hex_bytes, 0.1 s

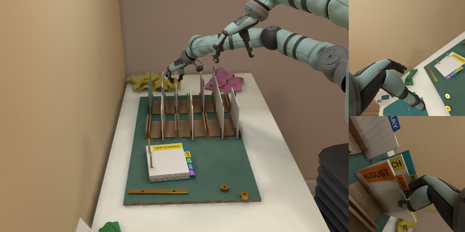R -14 656 1704, 0 90 43, -100 0 -1, 14, tips 13 26 105, 20 53 105, 5 53 105. L 148 356 1088, 0 100 0, 97 0 23, 81, tips 13 10 103, 18 -89 104, 3 -90 105. Base. Camera 800, -1 44 90, 100 3 0

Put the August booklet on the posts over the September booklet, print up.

8127FB82A800800800EF07FA8118008007EE8018007EE800800800800800800800000800800800800800800800800800800800800
